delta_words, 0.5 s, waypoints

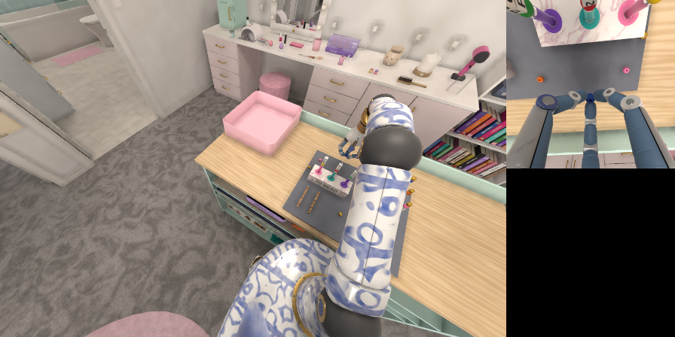R 423 594 481, 1 100 0, -35 0 94, 11, tips 0 -14 146, 12 7 146, -11 6 146. Base. Camera 717, 0 83 56, 100 0 0

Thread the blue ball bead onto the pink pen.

R left 77 up 68 near 34 ccw 3 close 11t500503499i495498497m505497497 B500500500
